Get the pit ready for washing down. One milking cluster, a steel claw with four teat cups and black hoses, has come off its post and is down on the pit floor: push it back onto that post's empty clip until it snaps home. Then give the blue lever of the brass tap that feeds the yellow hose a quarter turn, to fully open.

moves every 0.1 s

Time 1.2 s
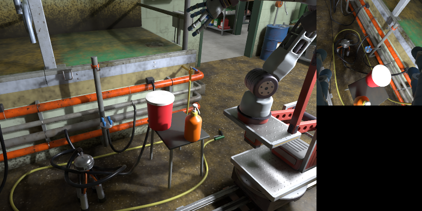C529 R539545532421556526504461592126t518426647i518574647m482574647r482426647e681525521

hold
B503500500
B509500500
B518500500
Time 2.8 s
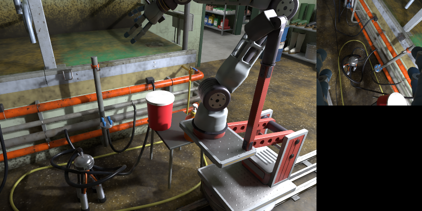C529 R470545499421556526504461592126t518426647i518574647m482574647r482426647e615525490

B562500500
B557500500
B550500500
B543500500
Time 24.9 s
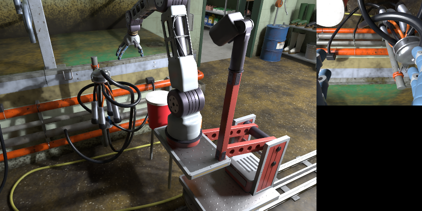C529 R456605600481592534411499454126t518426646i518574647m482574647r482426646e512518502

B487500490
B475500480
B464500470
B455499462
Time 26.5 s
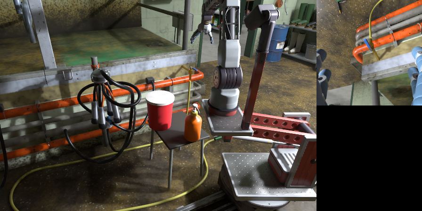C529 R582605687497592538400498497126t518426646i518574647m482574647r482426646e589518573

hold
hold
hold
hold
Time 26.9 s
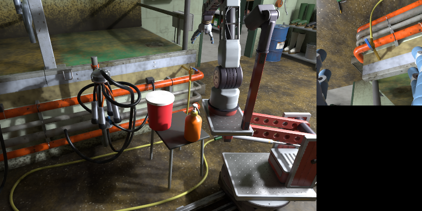C529 R582605687498592539400499497126t518426646i518574647m482574647r482426646e590518574

R500502501t500501500r500501500
R498510506500503501500t500504500i500496500m500496500r500504500
R496520512500506503500t500507500i500492500m500493500r500508500
R493532520500509504500t500510500i500490500m500490500r500510500
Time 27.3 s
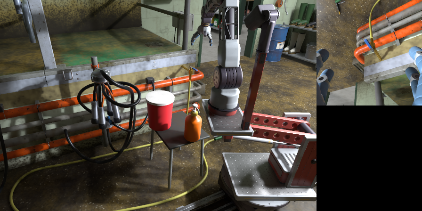C529 R582609689497592539400497501124t518430647i518570647m482570647r482430647e590519577

R492541525501511505500t500511500i500490499m500490499r500511500
R490547528501512506500t500509500i500490500m500489500r500511500
R491547528501513506500t500506500i500490500m500489500r500511500
R491548529500513506500t500505500i500489500m500489500r500511500
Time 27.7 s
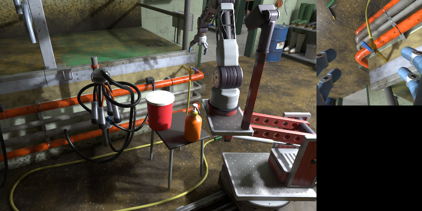C529 R578628701497592540402489519099t518442647i518557647m482557647r482444647e587527593

R491547529501513507500t500505500i500489500m500489500r500511500
R490548529501513507500t500507500i500489500m500489500r500511500
R490547528501513506500t500508500i500489500m500488500r500512500
R490548529501513506500t500508500i500489500m500488500r500512500
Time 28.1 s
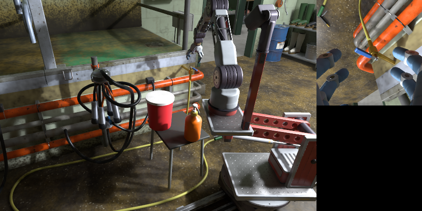C529 R573651715496591541411478539076t518451647i518543647m482542647r482458647e585540610

R491547529501513506500t500508500i500489500m500488500r500512500
R491548528500513506500t500508500i500488500m500488500r500512500
R491546527500512506500t500509500i500488500m500488500r500512500
R494543524501509505500t500509500i500488500m500488500r500512500
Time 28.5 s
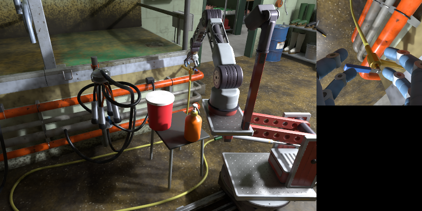C529 R569671728495591541421471555052t518461647i518530647m482528647r482472647e582557624

R497538521501505503500t500510500i500488500m500488500r500512500
R500534517t500510500i500488500m500488500r500512500
R503531515501499499500t500511500i500494500m500494500r500505500
R510520508501493496500t500511500i500494500m500495500r500505500
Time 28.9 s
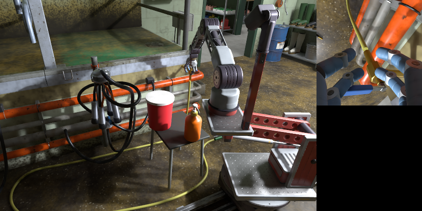C529 R570686735495591542422470555028t518474647i518518647m482517647r482484647e581571633

R517509502501488493500t500512500
R522501500501485492500t500503499i500494498m500494498r500505498
R522500501501483491500t500513495i500479491m500479491r500519492
R522499503501482491500t500522489i500466481m500467481r500531482
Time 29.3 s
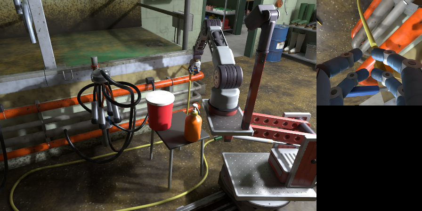C529 R579687735497590542409480535003t518486644i518505643m482506643r482494643e585573634

R521499506501483491500t500524488i500468480m500469480r500530481
R521499509501483491500t500514493i500482489m500477486r500523486
R520500511500483490500t500495504i500516507m500510504r500487505
R518500514500483491500t500494504m500511504r500484505
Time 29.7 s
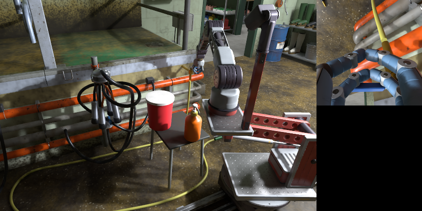C529 R587686739499591543401494511000t518488645i518504643m482508644r482493644e589575635

R516500516500483491500r500482505
R514500518500483491500t500497501i500508502r500485503
R511501519500483491500m500502500r500491502
R509500520501483492500t500501500i500501500r500496501
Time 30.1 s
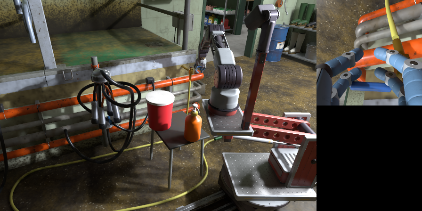C529 R593686746500591542401507486015t518484647i518516647m482516647r482479648e592582638

R507500520501484492500m500499500r500499501
R504500519500486493500i500499500r500502500
R501500516500488495500r500503500
R500499513500491496500m500498500r500506499
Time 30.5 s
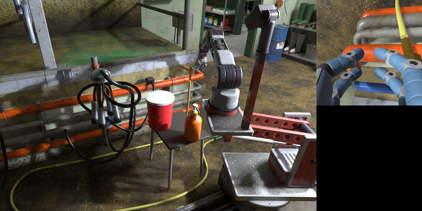C529 R595687753500591542407516466014t518485647i518515647m482516647r482480648e593590641

R500500511500493496500m500497500r500506499
Rr500505498
R497498506501500500500m500496499r500505498
Rm500495499r500505498
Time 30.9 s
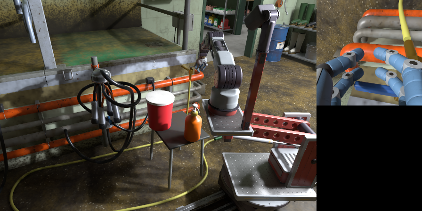C529 R596687755500590543410519460013t518485647i518515647m482517647r482483647e594594641

Rm500494498r500505498
R497496503t500498500i500502500m500496499r500503498
R500492498t500495500i500506500m500500499r500500498
R503486491t500491500i500509500m500505499r500495498
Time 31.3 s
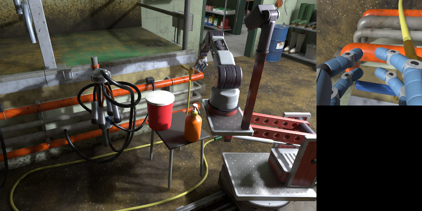C529 R596686754500590543410519460020t518482647i518518647m482517647r482481647e594592641

R508476483500502499500t500490500i500511500m500510499r500491498
R510469476t500489500i500512500m500514500r500487499
R511465474t500489500i500512500m500514501r500486501
R511462476t500489500i500512500m500513500r500488501
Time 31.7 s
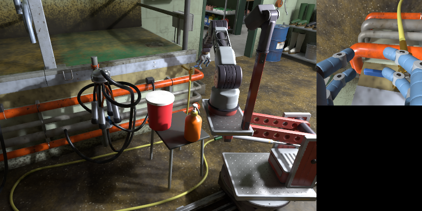C529 R600672744501590543410520461047t518468647i518531647m482531647r482468646e596574635

R511460477499501499500t500489500i500512500m500512500r500489501
R510460478t500488500i500512500m500512500r500489501
R509462479t500488500i500512500m500512500r500488500
R509466481t500488500i500512500m500512500r500488500
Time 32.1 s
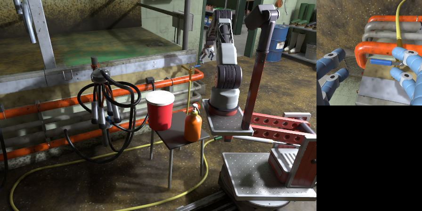C529 R605656735502590543410520462075t518454647i518545647m482545647r482455647e597558625

R507473485500500499500t500489500i500512500m500512500r500488500
R505481490t500489500i500512500m500512500r500488500
R503491495t500489500i500512500m500512500r500488500
R501497498t500489500i500512500m500512500r500488500
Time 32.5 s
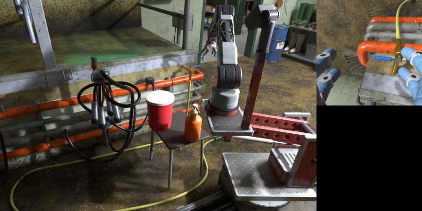C529 R607649731503590543410521462103t518440647i518559647m482559647r482441647e598550620

Rt500489500i500512500m500512500r500488500
Rt500487500i500511500m500512500r500489500
Rt500493500i500509499m500509499r500491499
Rt500495500m500505500r500495500
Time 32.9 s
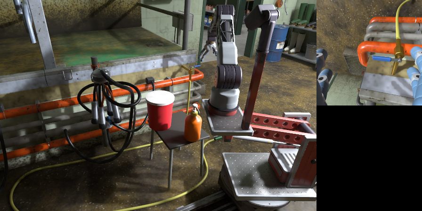C529 R606649731503590543410521462126t518427647i518573647m482573647r482427647e598550620

Rr500498500
hold
hold
hold
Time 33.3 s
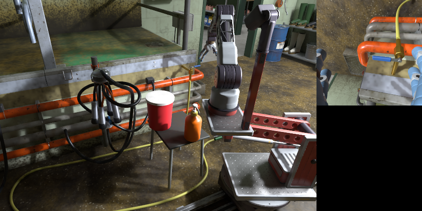C529 R606649731503590543410521462126t518425647i518574646m482574647r482426647e598550620

hold
hold
hold
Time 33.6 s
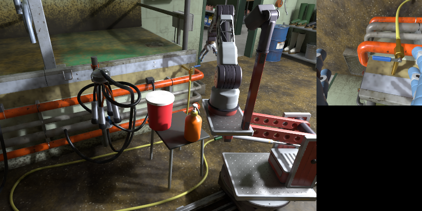C529 R606649731503590543410521462126t518425647i518574646m482574647r482426647e598550620

hold
hold
hold
hold
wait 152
done
